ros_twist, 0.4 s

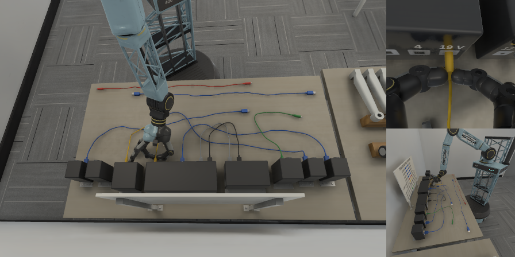R 659 -455 33, 44 -51 -74, -61 -78 17, 2, tips 0 -15 157, 30 99 175, 0 10 159, -30 98 175. Base. Camera 992 -383 976, -36 14 -92, 53 85 -7

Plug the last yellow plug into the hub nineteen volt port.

twist: {linear: {x: -0.012, y: 0.008, z: -0.001}, angular: {x: 0.00, y: 0.00, z: 0.00}}
gripper: {position: 0.000}
thumb: {thumb_x: 0.000, thumb_y: 0.000, thumb_z: 0.000}
index: {index_x: 0.000, index_y: -0.007, index_z: 0.004}
middle: {middle_x: 0.000, middle_y: 0.000, middle_z: 0.000}
ring: {ring_x: 0.000, ring_y: -0.003, ring_z: 0.003}
cmd_vel: {linear: {x: 0.000, y: 0.000}, angular: {z: 0.000}}
